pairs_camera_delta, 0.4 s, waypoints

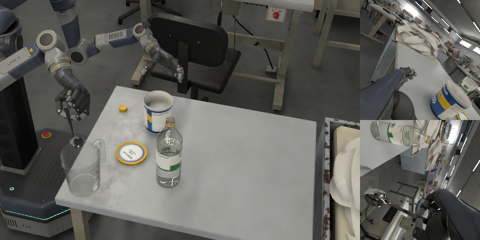R -306 0 1333, -22 93 -30, 97 18 -14, 0, tips 18 35 106, 19 54 108, 7 45 63, -10 43 56, -22 42 51. L -71 -169 1847, -15 85 -50, -99 -13 8, 96, tips 15 25 115, 21 -119 116, 4 -119 117, -13 -120 113, -28 -115 94. Camera 1209, 4 -74 -67

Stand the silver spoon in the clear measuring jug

R: position x=+1 y=+35 z=+27 rotation rx=+0.8 ry=+0.9 rz=+0.2 grip=+1 thumb thumb_x=+1 thumb_y=+9 thumb_z=-6 index index_x=+1 index_y=-5 index_z=-2 middle middle_x=+0 middle_y=+0 middle_z=+0 ring ring_x=+1 ring_y=+0 ring_z=+0 little little_x=+1 little_y=-1 little_z=+1 | L: position x=+0 y=+0 z=+0 rotation rx=+0.2 ry=+0.1 rz=-0.3 thumb thumb_x=+0 thumb_y=+0 thumb_z=+0 index index_x=+0 index_y=+0 index_z=+0 ring ring_x=+0 ring_y=+0 ring_z=+0 little little_x=+0 little_y=-2 little_z=-1
